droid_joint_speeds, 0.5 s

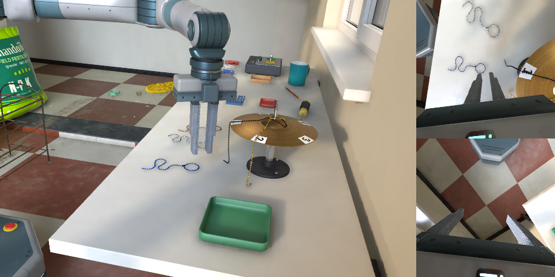R joints 96 8 -76 67 -91 106 -120, 691 -4 958, 0 0 -100, 0 100 0, 128. L joints 89 69 -91 83 90 -88 -3, 594 580 799, 0 0 -100, 29 96 0, 22. Torso joints 564. Camera 1219 159 1153, -75 53 -40, 55 83 6

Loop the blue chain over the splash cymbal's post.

[0.00, 0.00, 0.00, 0.00, 0.00, 0.00, 0.00, 0.00, -0.15, 0.05, -0.02, 0.06, -0.04, 0.17, 0.01, 0.83, 0.000]
